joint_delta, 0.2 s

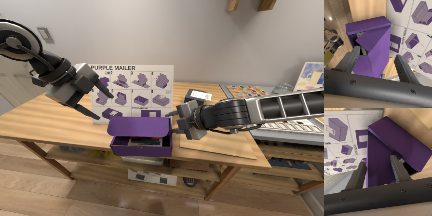R joints 102 58 -111 139 -137 45 -15, 408 -88 127, 57 50 -65, -63 -23 -74, 52. L joints 125 52 -112 113 -67 63 -64, 437 142 211, 22 -36 -91, 82 -43 37, 74. Torso joints 379. Base. Head -8 38. Camera 125 -12 425, 78 -11 -62, -14 -99 0

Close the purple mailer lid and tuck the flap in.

R503500500500505501498499 L524365495434572602626505 T499 B500500500 E501500
